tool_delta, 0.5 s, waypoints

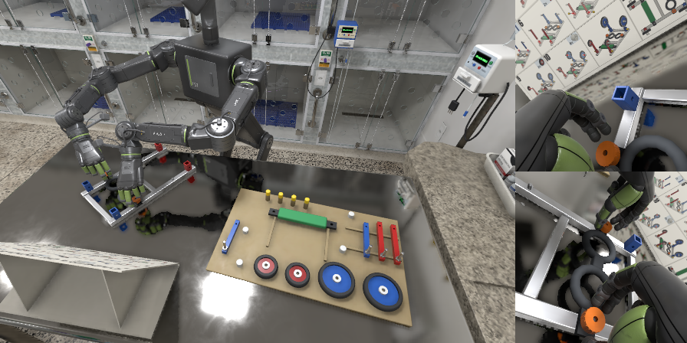R -560 683 704, 4 100 -4, 62 -5 -79, 34, tips 15 22 124, 24 71 125, 6 71 125, -10 40 66, -22 39 60. L -412 680 582, 1 100 -5, -8 5 100, 34, tips 14 -22 124, 24 -71 125, 7 -71 125, -10 -41 66, -21 -39 60. Base. Camera 725, 1 69 73, 100 -1 0

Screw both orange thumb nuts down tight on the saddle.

R501500500500501488501t500500500i500500500m500501500r500500500l500500500 L500501501499498488500t501500500i500500500r500500499l501500500 B500500500
